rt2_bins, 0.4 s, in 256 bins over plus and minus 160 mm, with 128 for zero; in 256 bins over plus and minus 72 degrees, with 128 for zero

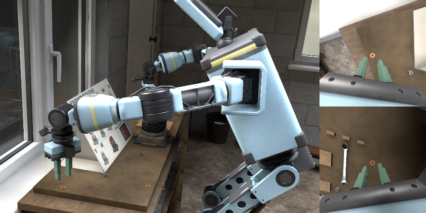R 540 -448 77, 1 0 -100, 50 -86 1, 30. L 613 488 78, 1 0 -100, -50 -87 0, 30. Base. Camera 128 1473 665, 16 -94 -29, -98 -19 7

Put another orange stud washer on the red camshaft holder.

0 127 128 105 128 128 128 186 128 128 128 128 128 128 186 128 128 128
